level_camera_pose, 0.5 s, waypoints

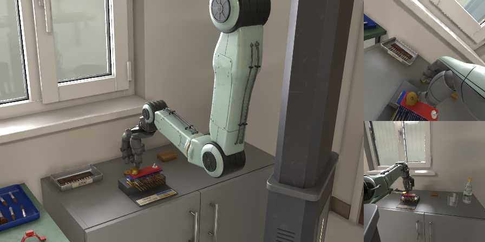R -163 752 1502, 0 100 -1, -57 0 82, 34, tips 20 32 148, 30 86 150, 8 86 150, -14 48 80. Base. Camera 1653, 1 36 93, 100 -2 0
R459688626500600499443500582034t500500500i500500500m500500500r500500500 B500500500

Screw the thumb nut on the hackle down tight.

R462688614500600500443500582040t499495501m500499500r500500499
